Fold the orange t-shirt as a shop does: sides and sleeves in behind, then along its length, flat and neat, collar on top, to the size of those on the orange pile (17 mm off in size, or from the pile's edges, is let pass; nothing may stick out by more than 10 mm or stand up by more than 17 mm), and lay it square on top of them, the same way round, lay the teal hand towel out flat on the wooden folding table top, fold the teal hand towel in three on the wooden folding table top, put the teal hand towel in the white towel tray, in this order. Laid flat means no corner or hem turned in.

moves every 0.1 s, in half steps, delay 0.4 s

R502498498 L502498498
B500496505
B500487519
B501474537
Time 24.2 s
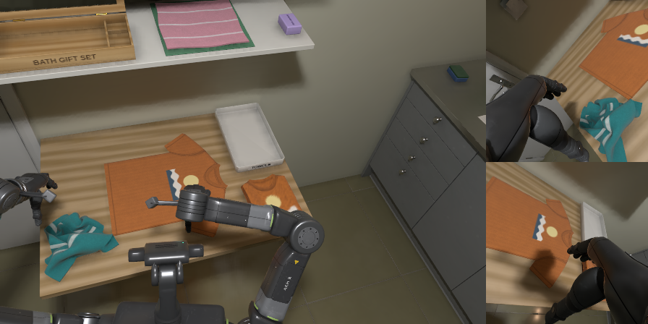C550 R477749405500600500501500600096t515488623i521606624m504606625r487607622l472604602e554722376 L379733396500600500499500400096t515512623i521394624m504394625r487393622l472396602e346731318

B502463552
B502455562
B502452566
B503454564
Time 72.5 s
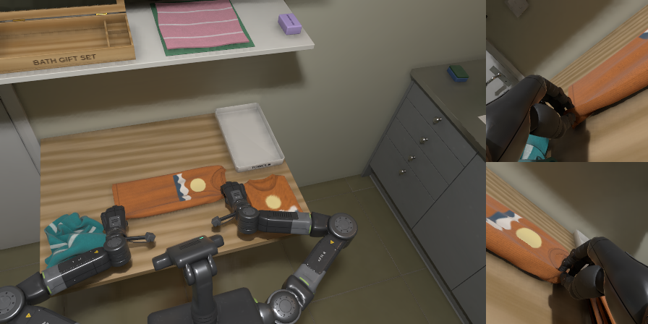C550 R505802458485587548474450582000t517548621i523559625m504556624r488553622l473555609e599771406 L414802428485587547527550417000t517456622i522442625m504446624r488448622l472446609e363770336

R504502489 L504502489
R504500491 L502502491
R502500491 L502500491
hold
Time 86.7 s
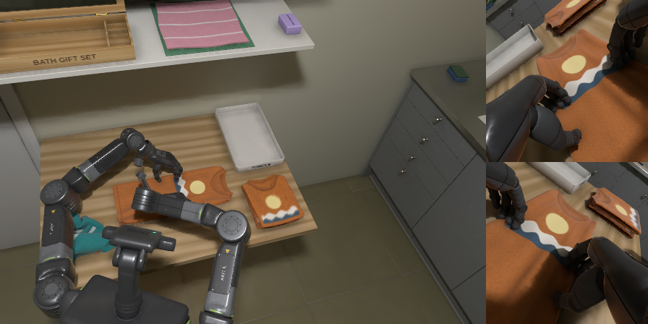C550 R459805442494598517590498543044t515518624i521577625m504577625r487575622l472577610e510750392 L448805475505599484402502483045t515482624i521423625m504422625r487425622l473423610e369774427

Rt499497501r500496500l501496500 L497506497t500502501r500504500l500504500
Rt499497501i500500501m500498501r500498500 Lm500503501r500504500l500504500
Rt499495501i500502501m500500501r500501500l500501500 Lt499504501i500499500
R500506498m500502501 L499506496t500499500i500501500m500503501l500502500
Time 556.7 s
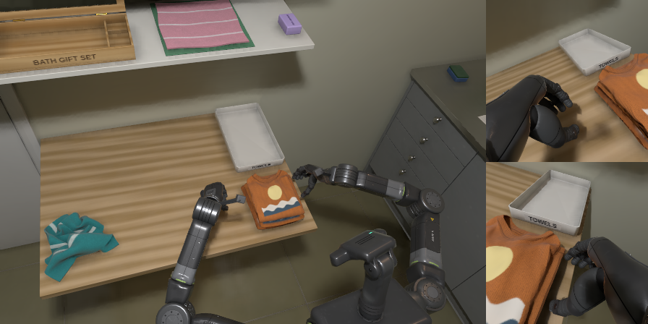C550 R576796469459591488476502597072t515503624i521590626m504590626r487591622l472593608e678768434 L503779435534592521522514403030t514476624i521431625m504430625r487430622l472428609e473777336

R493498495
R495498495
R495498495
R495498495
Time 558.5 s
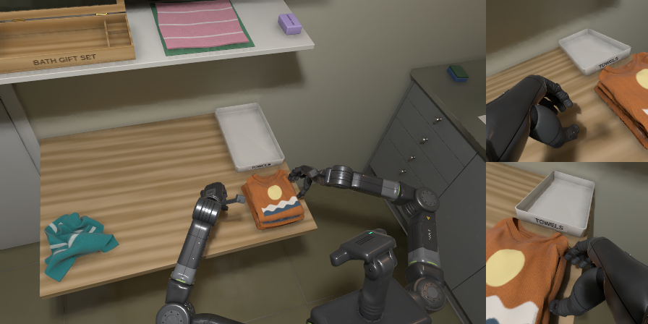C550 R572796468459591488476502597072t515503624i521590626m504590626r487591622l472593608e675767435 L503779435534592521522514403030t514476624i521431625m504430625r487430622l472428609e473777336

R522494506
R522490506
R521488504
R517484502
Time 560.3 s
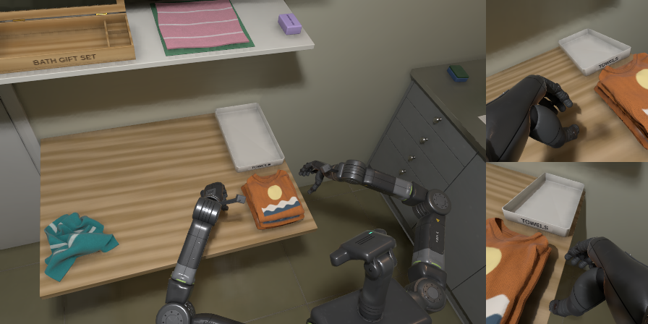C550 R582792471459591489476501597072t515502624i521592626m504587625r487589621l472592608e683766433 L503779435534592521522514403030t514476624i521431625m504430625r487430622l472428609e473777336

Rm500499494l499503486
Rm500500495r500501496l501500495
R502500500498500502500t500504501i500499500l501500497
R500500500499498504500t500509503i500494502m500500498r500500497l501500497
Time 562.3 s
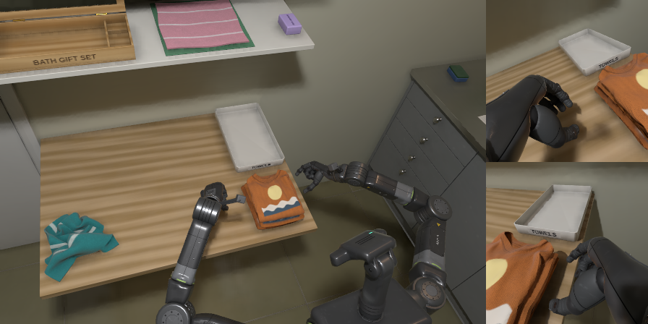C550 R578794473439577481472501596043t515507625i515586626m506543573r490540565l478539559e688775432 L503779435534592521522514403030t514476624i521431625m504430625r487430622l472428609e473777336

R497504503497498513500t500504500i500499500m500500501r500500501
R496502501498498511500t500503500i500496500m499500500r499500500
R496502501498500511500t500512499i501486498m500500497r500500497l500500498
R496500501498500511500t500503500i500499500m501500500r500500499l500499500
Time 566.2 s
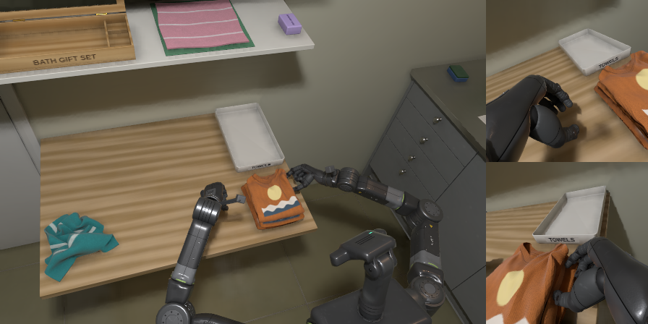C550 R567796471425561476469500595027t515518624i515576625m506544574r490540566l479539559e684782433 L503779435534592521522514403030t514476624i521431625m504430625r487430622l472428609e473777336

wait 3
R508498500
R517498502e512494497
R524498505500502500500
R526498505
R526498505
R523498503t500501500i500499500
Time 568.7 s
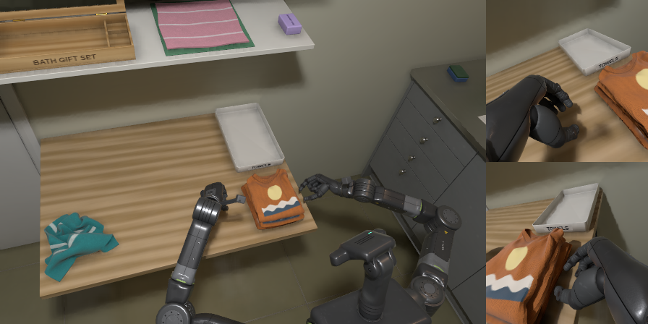C550 R580796460425561476470500595018t515524624i515570625m506544574r490540566l478539559e698782426 L503779435534592521522514403030t514476624i521431625m504430625r487430622l472428609e473777336

hold
R499488504502500498500
R496480511501500496500t500501500
R494470518503500493500i500499500
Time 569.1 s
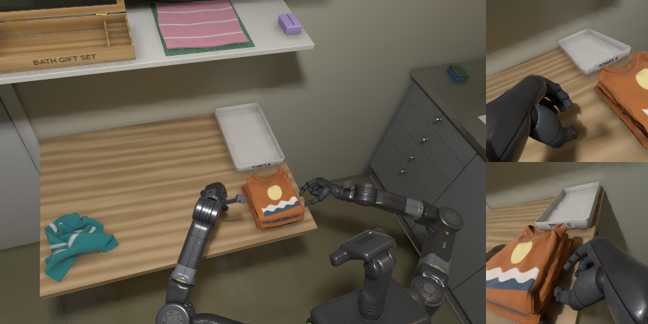C550 R580796456425561476470500595019t515523624i515570625m506544575r490540566l479539559e699782425 L504779435534592521522514403030t514476624i521431625m504430625r487430622l472428609e473777336

R493468522502500491500t499500500i500499500
R493468524504500489500t500504499i500495499m500500499r500500499e475472516
R493468524504500489500t500501500i500499500
R491470524504500489500t500504499i500496499
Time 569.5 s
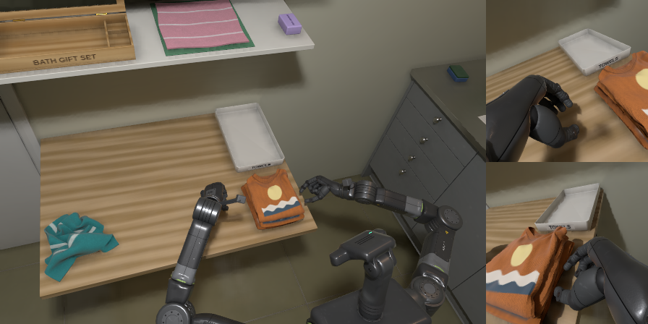C550 R579794458426563476470500595018t515524624i515570625m506544575r490540566l479539559e698781426 L504779435534592521522514403030t514476624i521431625m504430625r487430622l472428609e473777336

R489472527506500489500t501509498i501491498m500500497r500500497l501501498
R481474527505500485500t500501500i500499500m500500501r500500501l500501500
R473478524506500482500t500496501i500504501r500500501l500500501
R458480521506500482500
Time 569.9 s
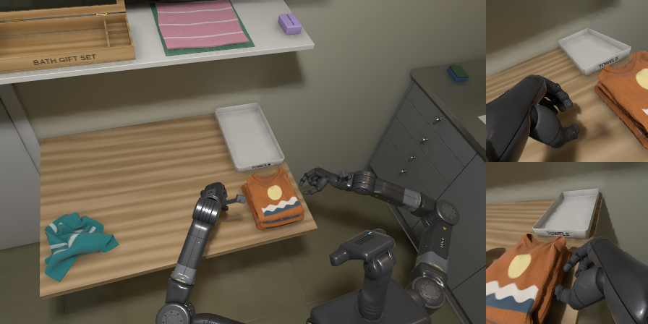C550 R578789462430568477470500595015t515526624i515567625m506544574r490540566l479539559e694776429 L503779435534592521522514403030t514476624i521431625m504430625r487430622l472428609e473777336

R448482517506500482500
R448486513506500480500
R455488510506500482500
R472494504505502487500i499500500
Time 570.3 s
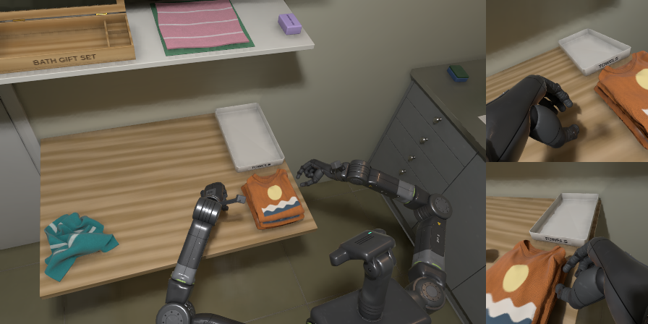C550 R574785468438576480469500595013t515527624i516567625m506544574r490540566l478539559e686772432 L504779435534592521522514403030t514476624i521431625m504430625r487430622l472428609e473777336

R486498501
R496504501
R498508500
R500514498
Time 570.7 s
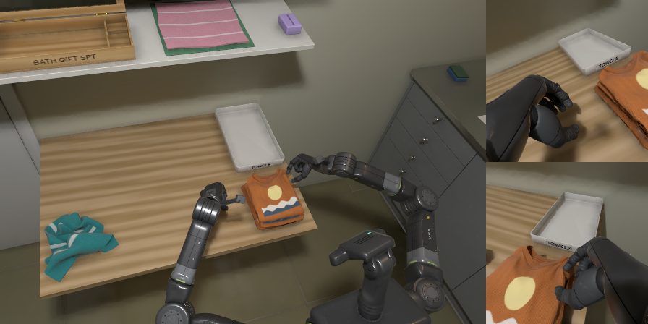C550 R564783471448584483469500595016t515525624i516568625m506544575r490540566l478539560e673766436 L503779435534592521522514403030t514476624i521431625m504430625r487430622l472428609e473777336

R500518498
R502520498
R502520500
R502518498
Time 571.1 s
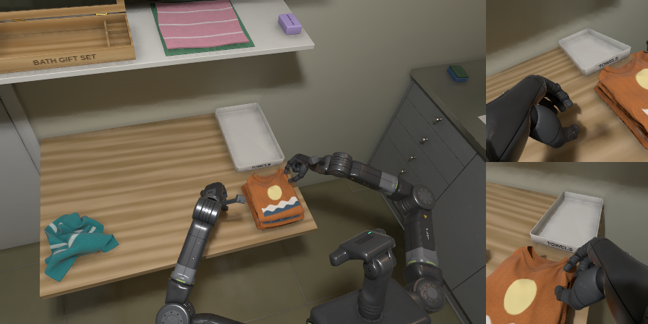C550 R563784471449585484470500595016t515525624i515568625m506544575r490540566l478539560e670765436 L503779435534592521522514403030t514476624i521431625m504430625r487430622l472428609e473777336

R502514498
R502510498
R502504500
hold
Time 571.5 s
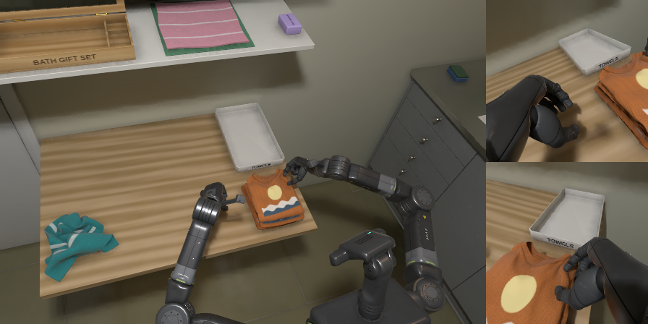C550 R563788471449585484470500595016t515525624i515568625m506544575r490540566l478539560e670767436 L503779435534592521522514403030t514476624i521431625m504430625r487430622l472428609e473777336

hold
hold
hold
hold
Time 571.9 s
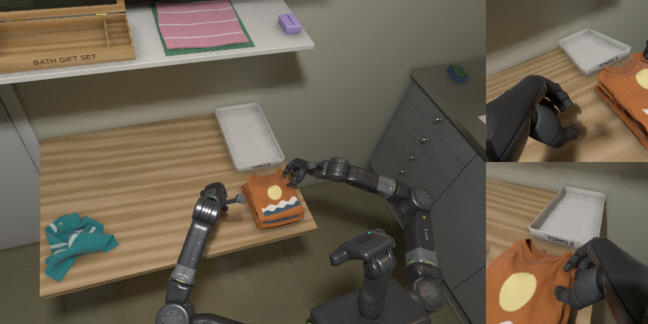C550 R563790471449585484470500595016t515525624i515568625m506544575r490540566l478539560e670768436 L503779435534592521522514403030t514476624i521431625m504430625r487430622l472428609e473777336

R504498499
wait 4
R502498502t500499500i500502500
R504498501t500498500
R505498503i500502500
R507498503502498500500t500498500i500503500
R507498505i500502500
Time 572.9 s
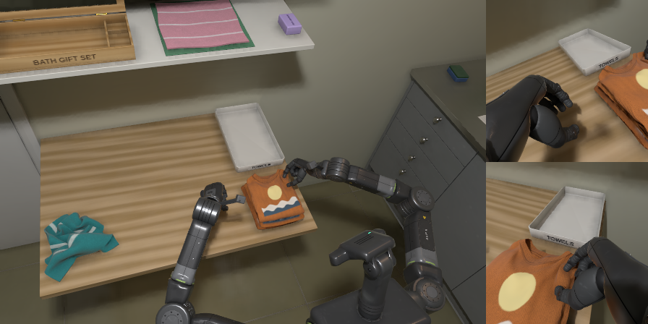C550 R563790471449585484470500595016t515525624i515568625m507544575r490540566l478539560e670768436 L503779435534592521522514403030t514476624i521431625m504430625r487430622l472428609e473777336

R507500505t500498500i500502500
R505500505
R505498505t500498500i500502500
R505498503
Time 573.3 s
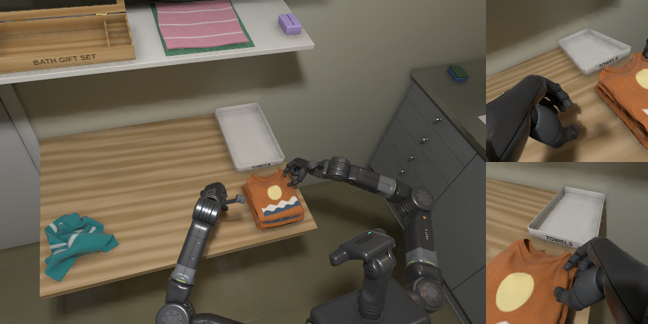C550 R563791472449585484469500595019t515523624i515570625m506544575r490540566l478539560e671769436 L503779435534592521522514403030t514476624i521431625m504430625r487430622l472428609e473777336

R507498503
Ri500502500
hold
hold
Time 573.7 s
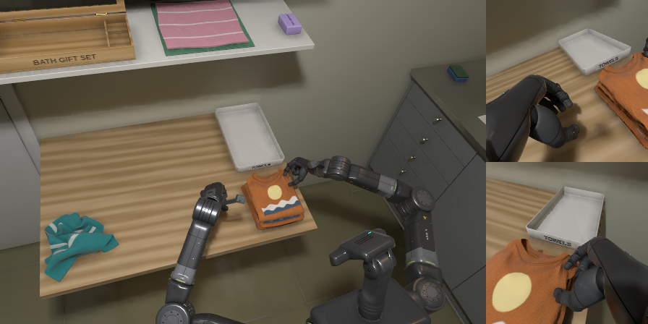C550 R564791473450585484469500595022t515521624i515572625m506544575r490540566l478539560e671769436 L503779435534592521522514403030t514476624i521431625m504430625r487430622l472428609e473777336

Ri499500500
Rt500503500i500497500m500500499l500500499
R502490498t500508499i500493499m500500497r500500498l501500498
R502482498r500500497l501500497
R502476498t500504500m500500497r500500497
R504476499i500499500m500500498r500500498
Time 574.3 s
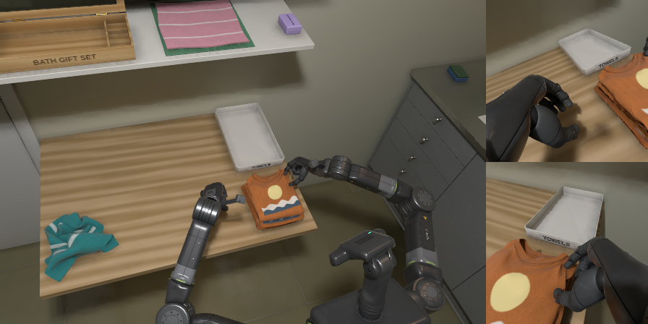C550 R565791474450585484469500595023t515521624i515573625m506544575r490540566l478539560e672769436 L503779435534592521522514403030t514476624i521431625m504430625r487430622l472428609e473777336

R504476499t500498501i500501501m500500499
R506476499t500495500i500504501m500500502r500500502l500500501
R509480496502498500500t500494501i500505501m500499503r500501503l500500502
R517484492504496499500t500495500m500500503r500500502
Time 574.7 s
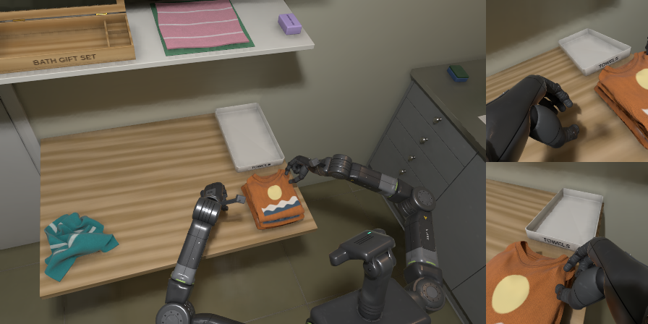C550 R565789474450585484469500595013t516528623i515567624m507544571r490540563l479539557e671768436 L503779435534592521522514403030t514476624i521431625m504430625r487430622l472428609e473777336

R526486488506494499500r500500502l500500502
R535488482506494501500i500501500
R544488478506494501500
R547492473506494501500
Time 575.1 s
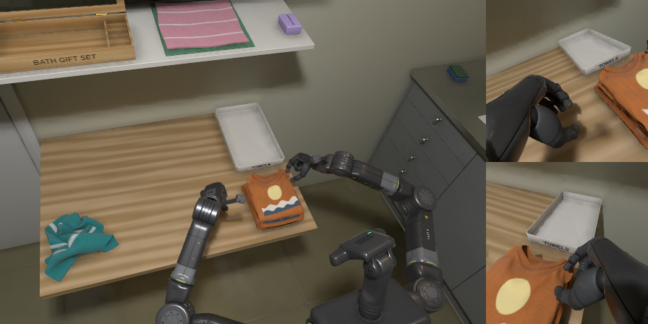C550 R565785473450585484469499595019t515524624i515571625m507543572r490540564l479539558e671766436 L503779435534592521522514403030t514476624i521431625m504430625r487430622l472428609e473777336

R551492473e552498483
R551494471504496499500
R547494473504496499500
R540496477504494499500
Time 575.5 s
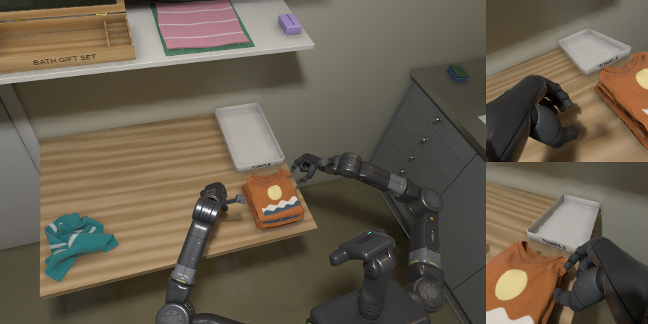C550 R571783471450586486465495594022t515521624i515573625m507544574r490540566l479539560e678766434 L503779435534592521522514403030t514476624i521431625m504430625r487430622l472428609e473777336

R526498486
hold
R502498498500500500500
hold
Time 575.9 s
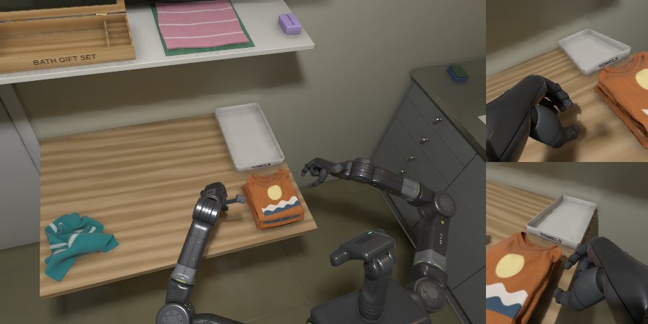C550 R581782466451586487463492592022t515521624i515573625m507544574r490540566l479539560e688766431 L503779435534592521522514403030t514476624i521431625m504430625r487430622l472428609e473777336

hold
Rt500499500i500502500m500500501
Rt500492502i500510502m499501512r500499505l500500501
Rt499480502i502520502m498510533r499502526l501498514
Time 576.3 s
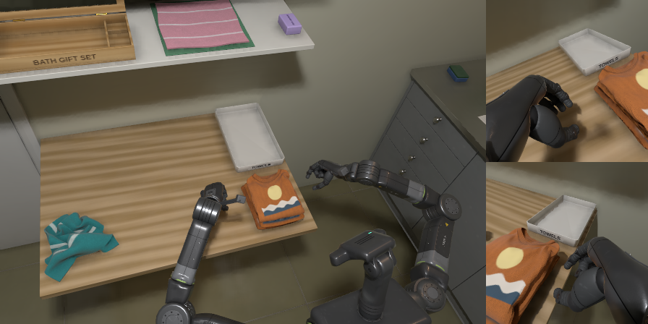C550 R584782464451586487461492592022t515521624i515573625m507544574r490540566l479539560e691767430 L503779435534592521522514403030t514476624i521431625m504430625r487430622l472428609e473777336

Rt500476500i505527498m498539546r497527550l499510538
Rt500476497i502520497m497559536r496554548l494542546
Ri504512497m499550516r498562526l492564526
Ri502505499m500525502l492552503
Rm501509499r501516498l499526493
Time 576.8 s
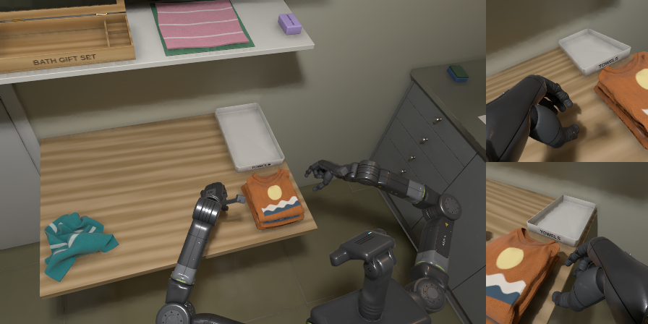C550 R584782464451586487461492592038t515512626i516585628m506544589r490538576l479538564e691767430 L504779435534592521522514403030t514476624i521431625m504430625r487430622l472428609e473777336

Rr501506498l501509496
Rm500502500r500503499
R503494497t500504501i500495501m500495500r500496500l500497502 L506494499t501501500i500499500r500499500
R505488497502498498500r500495500 L512488499498500502500
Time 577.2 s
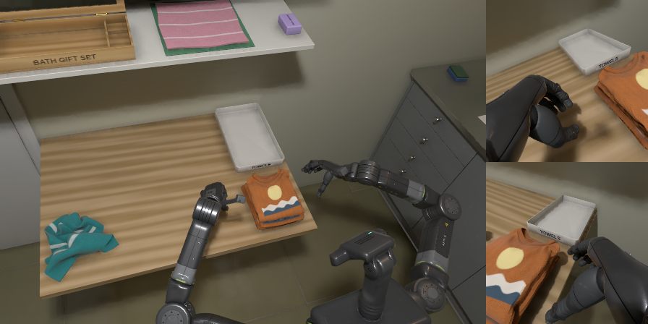C550 R584782464451586487461492592096t515489623i521605624m503603625r487601623l471596606e691767430 L503779435534592521522514403030t514476624i521431625m504430625r487430622l472428609e473777336

R509482494505494495500t500506501i500494501m500494500r500495500l500497502 L519482502499502504500m500499500l500499500
R511478494505492493500t500505501m500499500r500497500 L523478503497502507500
R511478494504492491500t500513502i500493501m500497500r500496500l500497502 L526478505498502509500t500501500m500499500r500499500
R511476494506492489500t500503500i500498500m500499500r500496500l500498501 L529476504498504509500
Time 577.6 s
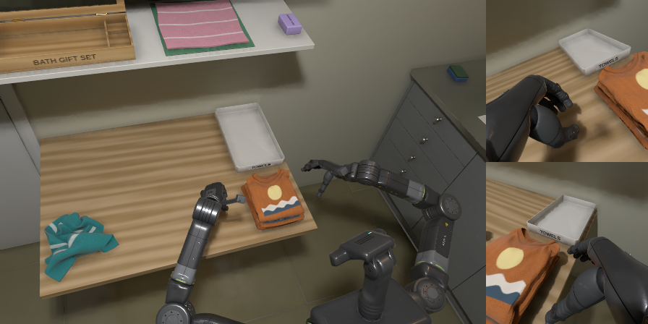C550 R584782464451586487461492592096t515489623i521604625m504605625r488605622l472603603e691767430 L504779435534592521522514403031t515476624i521430625m504430625r487430622l472428609e473777336

R510474492506490489500t500507501i500497501m500497501r500495500l500496502 L532476505498504509500i500499500m500499500l500499500
R510472492508490488500t500496499i500500499m500497500r500498500l500499500 L534476505496504509500t500501500
R509474492506490489500t500501499i500497499m500495500r500495500l500496502 L536476505496504509500i500499500m500499500r500499500
R508476490508490488500t500500499m500495500l500497501 L538480504496504509500
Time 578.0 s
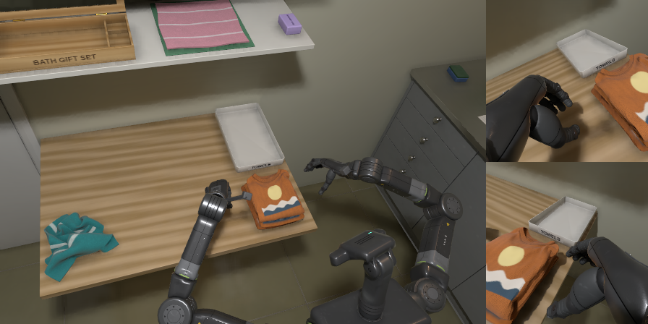C550 R586779463455588488457491590089t515495625i521599626m504600625r488600622l472599605e691765429 L507776436531593519521513403032t515477624i521430625m504430625r487429622l472427609e474775340

R506480490508488488500t500502499i500495500m500495500r500495500l500496502 L540482504498504509500t500501500i500499500m500499500l501499500
R504482491508488488500t500504500i500494500m500495500r500495500 L542488505496504511500
R502486491508488488500t500505500i500494500m500495500r500495500l500495501 L542490505496504511500t500502500i500499500m500499500r500499499l500498500
R502488489508488488500t500506500i500495500m500495500r500495500l500497500 L542494505498504509500l500499500
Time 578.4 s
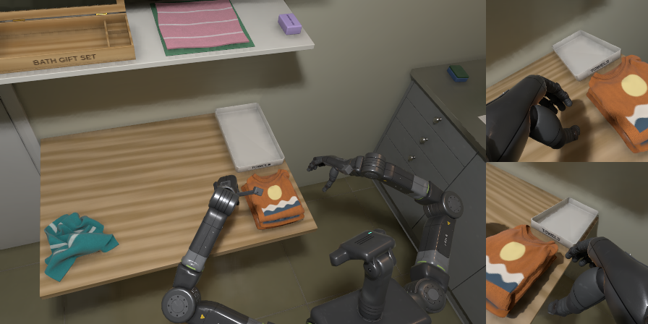C550 R588774462464592489451491586080t515500625i521594625m504596625r488594622l472594608e690761429 L513772437525595516517512402034t515478624i521429625m504428625r487428622l472426609e477771346

R502490489508486490500t500505500i500494500m500495500r500495500l500499499 L542496503499504506500i500499500m500499500r500499500l500499500
R500492490508486490500t500505500m500495500l499501499 L542498503499504506500
R498494490509486492500t500505500i500495500m500495500r500496500l499502498 L542498503497504507500t500501500i500499500m500499500r500499500l500499500
R496494491507486492500t500505500m500495500 L542498503497504507500
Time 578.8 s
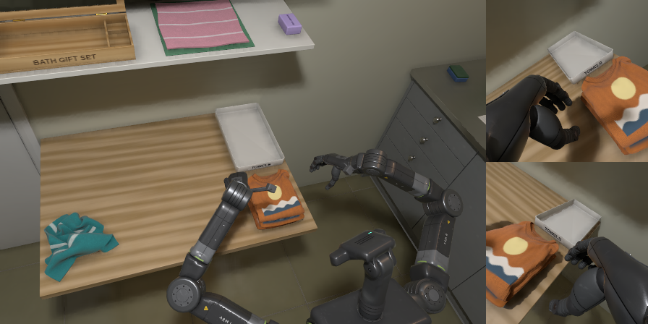C550 R589771461472596491443491582069t515504624i521587625m504589625r488587622l473587610e688759430 L521769439519597513514510402036t515479624i521428625m504427625r487427622l473425609e480768352

R496496491507488492500t500504500i500497500m500495500r500496500l500497498 L537498502499504506500t500501500i500499500m500499500r500499500l500499500e517484521
R494496491507488492500t500502500m500499500 L537496502499504506500
R494496491507488492500t500510499i500494499m500498499r500497500l500495500 L535496501499502506500t500501500i500499500m500499500l500499500
R494496491505490495500t500503500i500498500m500497500 L535500501499502506500
